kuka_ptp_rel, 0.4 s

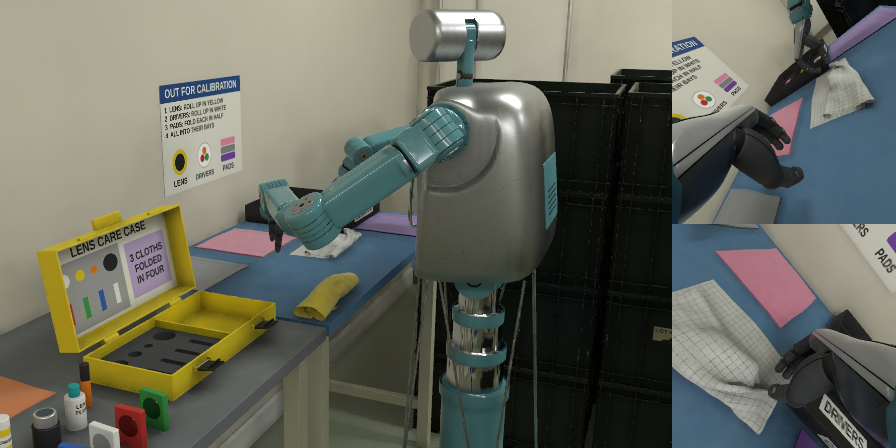R joints 70 57 -83 103 56 -61 46, 492 -276 868, -23 -3 -97, 97 12 -23, 19, tips 15 30 124, 21 64 125, 4 64 125. L joints 54 32 -63 92 64 -41 -11, 531 40 887, 13 -22 -97, -51 82 -26, 40, tips 15 -19 124, 21 -74 125, 4 -74 125. Torso joints 325. Base. Camera -378 1782 1462, 38 -89 -26, -92 -39 1

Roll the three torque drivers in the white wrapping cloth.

R: PTP_REL {A1 -2.63, A2 2.84, A3 0.87, A4 7.79, A5 -11.11, A6 1.06, A7 10.48}
R: GRIP(24.0)
R: SET_thumb({thumb_x -0.1, thumb_y -2.3, thumb_z 0.0})
R: SET_index({index_x 0.1, index_y 2.6, index_z 0.0})
R: SET_middle({middle_x 0.0, middle_y 2.4, middle_z 0.0})
L: PTP_REL {A1 0.00, A2 0.00, A3 0.00, A4 0.04, A5 -0.05, A6 -0.01, A7 0.05}
